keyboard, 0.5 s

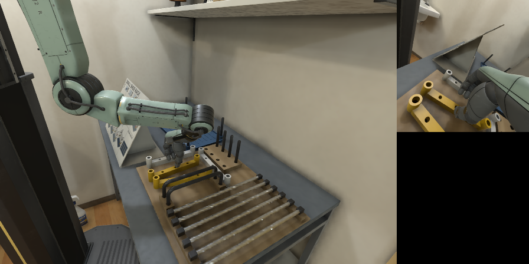R -72 458 633, -5 100 3, -53 -6 85, 31, tips 19 31 149, 31 81 150, 8 81 150, -13 48 79. Base. Camera 524, 2 46 89, 100 -5 0

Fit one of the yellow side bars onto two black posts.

> d4 f6 s3 k1 q1 l3 x1
